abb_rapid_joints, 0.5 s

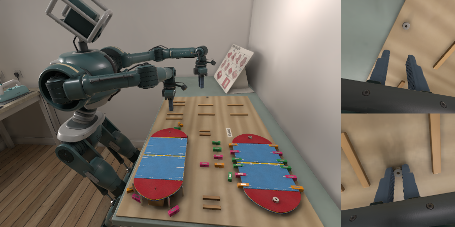R joints 93 -15 -104 73 -82 77 -94, 381 160 19, 0 -1 -100, 1 -100 1, 15. L joints 88 48 -83 73 -92 94 -140, 552 342 92, 0 -1 -100, 27 -96 1, 28. Torso joints 326. Base. Camera 552 -829 494, -16 88 -45, 99 14 -7
T_ROB_R: MoveAbsJ [93.3,-15.1,-104.1,72.6,-82.1,77.2,-94.1], vmax, fine, tool0;
T_ROB_R: g_MoveTo 14.6;
T_ROB_L: MoveAbsJ [88.2,48.3,-83.5,72.6,-92.3,94.5,-140.4], vmax, fine, tool0;
T_ROB_L: g_MoveTo 28.5;
Set_torso [326.2];
Set_base [0.0,0.0,0.0];

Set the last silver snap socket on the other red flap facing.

T_ROB_R: g_MoveTo 0.3;
T_ROB_L: MoveAbsJ [89.3,46.0,-83.3,68.3,-92.6,95.3,-142.4], vmax, fine, tool0;
Set_base [0.0,-0.3,0.0];
